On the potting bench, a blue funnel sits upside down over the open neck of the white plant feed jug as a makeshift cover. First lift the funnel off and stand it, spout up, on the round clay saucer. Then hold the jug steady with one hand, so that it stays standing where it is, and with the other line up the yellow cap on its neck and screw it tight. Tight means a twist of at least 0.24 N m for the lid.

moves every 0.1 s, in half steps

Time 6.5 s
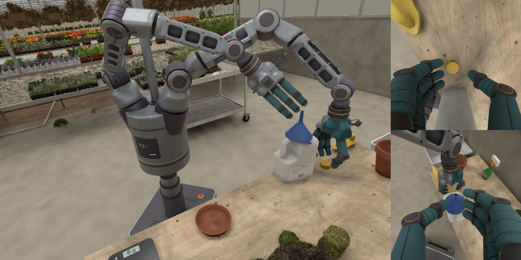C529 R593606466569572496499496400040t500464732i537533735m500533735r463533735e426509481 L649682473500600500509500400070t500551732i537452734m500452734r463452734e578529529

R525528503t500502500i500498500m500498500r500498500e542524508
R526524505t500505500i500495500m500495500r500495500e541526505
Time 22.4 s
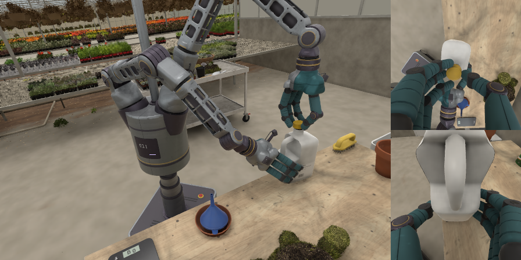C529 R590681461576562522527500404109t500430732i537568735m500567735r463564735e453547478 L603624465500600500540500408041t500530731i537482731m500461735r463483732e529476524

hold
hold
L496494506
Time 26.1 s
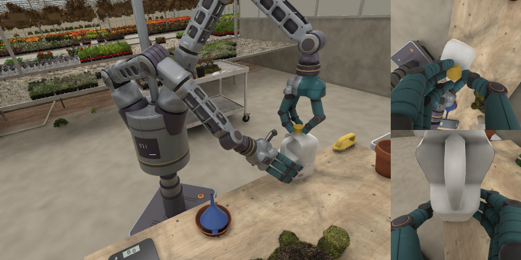C529 R590681461576562521527500404109t500430732i537568734m500567735r463564735e453547478 L604630465499600500561501421040t500530732i537483731m500461735r463483732e534478525

L497498503499512498500
L495498504499538498500
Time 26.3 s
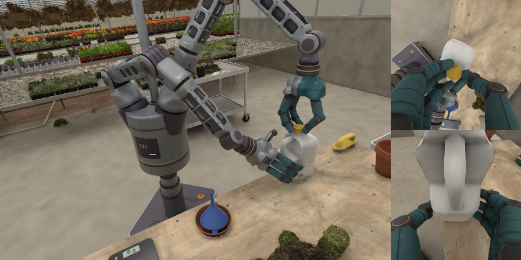C529 R590681461576562521527500404109t500430732i537568734m500567735r463564735e453547478 L604630465500600500557500418040t500530732i537483731m500461735r463483732e534478525

L495498504499560498500
L495498504497570499500
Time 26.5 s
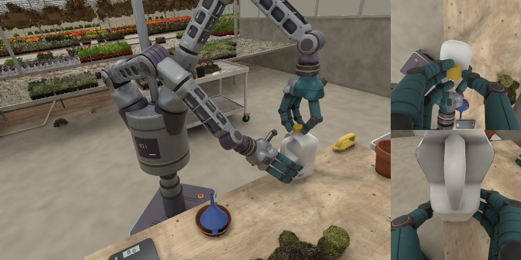C529 R590681461576562521527500404109t500429732i537568734m500567735r463564735e453547478 L603630465500600501536501407040t500530732i537483731m500461735r463483732e534479526

L495498504497570499500
L494498502497568499500
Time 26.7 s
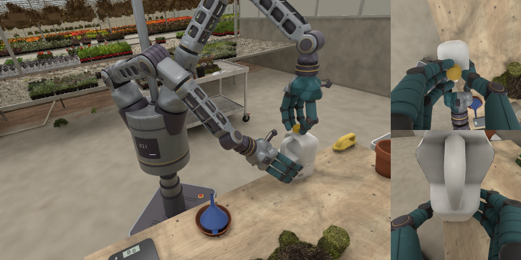C529 R590681461576562521527500404109t500429732i537568734m500567735r463564735e453547478 L603630465500600500518500402040t500530732i537483731m500461734r463483732e535479529

L494498502497568499500
L496500502498570501500
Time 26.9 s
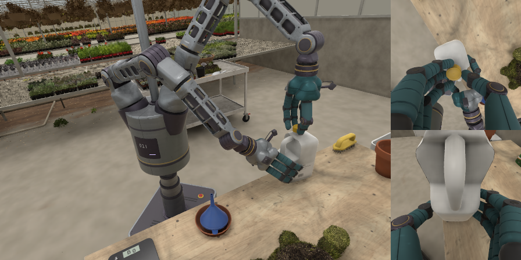C529 R590681461576562521527500404109t500429732i537568734m500567735r463564735e453547478 L603630466500600500488500401041t500530732i537483731m500461734r463483732e537480532

L496500502498570501500
L496500502497568499500
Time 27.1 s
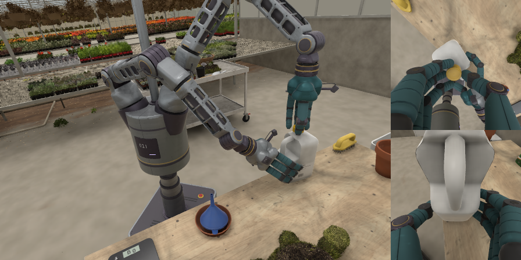C529 R590681461576562521527500404109t500429732i537568734m500567735r463564735e453547478 L603630466500600501463501407041t500530732i537483731m500461734r463483732e540482535

L494498500497568499500t500488496m500520495
L496500500497568499500
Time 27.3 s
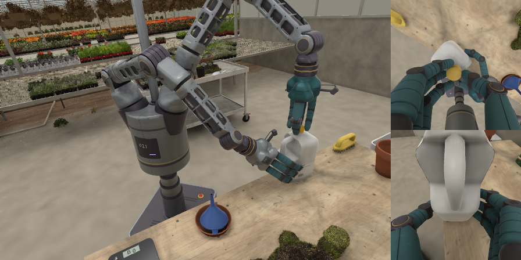C529 R590681461576562521527500404109t500429732i537568734m500567735r463564735e453547478 L602630466500600501442501418041t500530732i537483731m500461734r463483732e541484539

L496500500496570502500m500522494
L496500500496570502500
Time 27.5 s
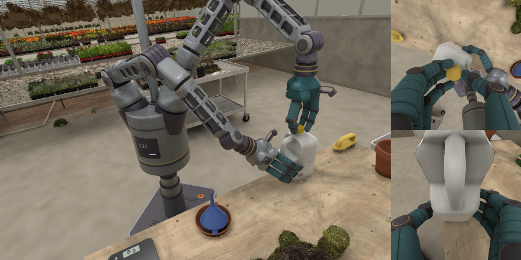C529 R590681461576562521527500404109t500429732i537568734m500567735r463564735e453547478 L602630466500600501424501435041t500530732i537483731m500461734r463483732e544486542

L496502502496570502500
L496502500496568502500
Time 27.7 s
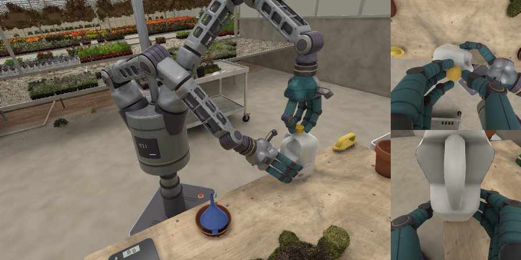C529 R590681461576562521527500404109t500429732i537568734m500567735r463564735e453547478 L602630467500600501410500456041t500530732i537483731m500461734r463483732e546489546

L496504500496568502500
L495504498498570501500
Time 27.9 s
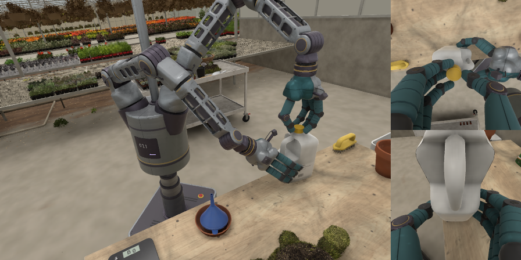C529 R590681461576562521527500404109t500429732i537568734m500567735r463564735e453547478 L602631467500600501402500478041t500530732i537483731m500461734r463483732e549492551

L495502498498570501500
L495502498498570501500m500521495
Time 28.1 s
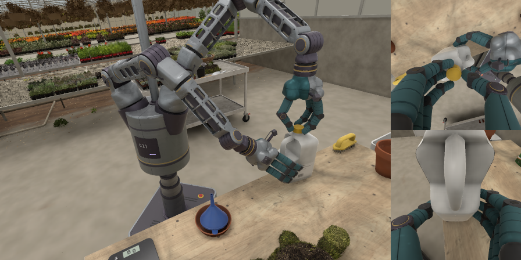C529 R590681461576562521527500404109t500429732i537568734m500567735r463564735e453547478 L602631467500600501400500503041t500530732i537483731m500461734r463483732e551495554

L496504500499570503500
L495504498499570503500
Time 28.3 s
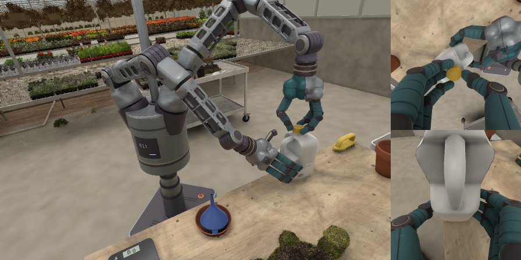C529 R590681461576562521527500404109t500429732i537568734m500567735r463564735e453547478 L603631468500600501404500527041t500530732i537483731m500461734r463483732e553498557

L497504497499568503500
L495504498498568501500
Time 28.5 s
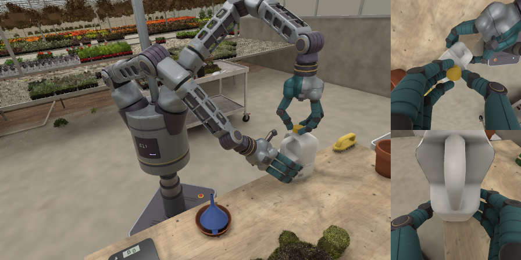C529 R590681461576562521527500404109t500429732i537568734m500567735r463564735e453547477 L603631468500600501413500549041t500530732i537483731m500461734r463483732e556502560

L495504498498570501500t500484494i500500501m500515498
L495504498498570501500
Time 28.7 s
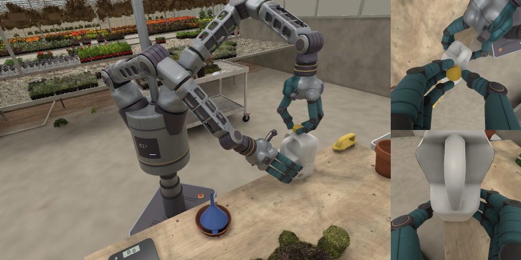C529 R590681461576562521527500404109t500429732i537568734m500567735r463564735e453547477 L603631468500600500428500569041t500529731i537483732m500460734r463483732e558505563

L494504496501570502500
L496504495501570502500
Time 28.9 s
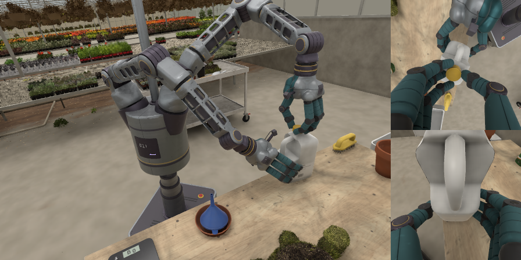C529 R590681461576562521527500404109t500429732i537568734m500567735r463564735e453547477 L603631468500600500447500585041t500529731i537483732m500460735r463483732e560509565

L496502495500570500500
L494502496500570500500
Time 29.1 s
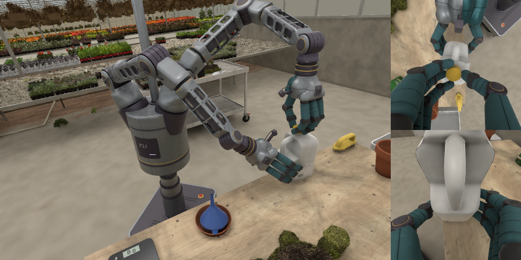C529 R590681461576562521527500404109t500429732i537568734m500567735r463564735e453547477 L604631468500600500469500595041t500529731i537483732m500460735r463483732e562513567

L494504496500570500500
L493502494500568500500m500517496
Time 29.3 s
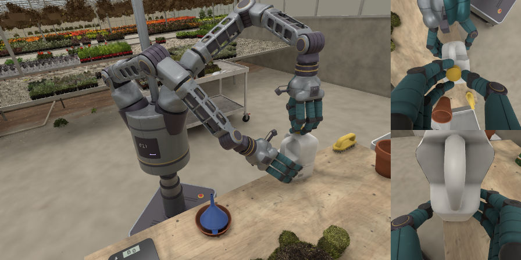C529 R590681461576562521527500404109t500429732i537568734m500567735r463564735e453547477 L604631468500600500493500600040t500529731i537483732m500460735r463483732e564516569

L493502494500568500500
L493502494500570500500
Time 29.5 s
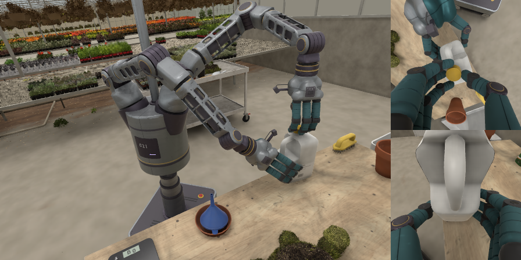C529 R590681461576562521527500404109t500429732i537568734m500567735r463564735e453547477 L604631468500600500511500599040t500529731i537483732m500460735r463483732e565519570

L493502494500570500500
L493502494502568499500
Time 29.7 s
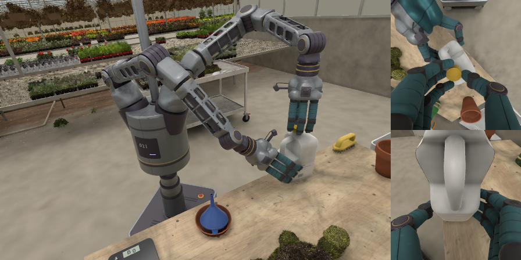C529 R590681461576562521527500404109t500429732i537568734m500567735r463564735e452547477 L605631468500600500541500591040t500529731i537483732m500461735r463483732e567523571

L491502495502566499500
L491502495500560500500
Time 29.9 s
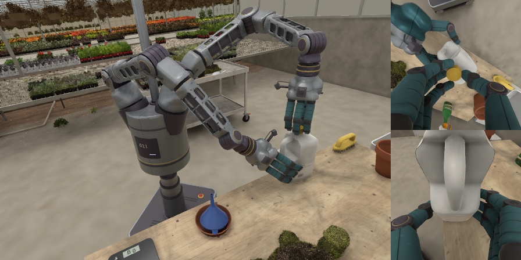C529 R590681461576562521527500404109t500429732i537568734m500567735r463564735e452547477 L605631467500600501560499580040t500530731i537483732m500461735r463483732e568525571

L490500498500550500500
L491500499500540500500
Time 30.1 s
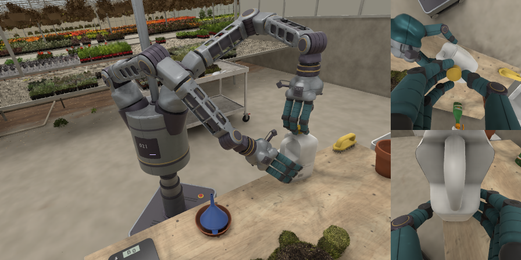C529 R590681461576562521527500404109t500429732i537568734m500567735r463564735e452547477 L605631467500600501573500569040t500530731i537483732m500461735r463483732e569528571

L491500499499534498500
L491500499500532500500
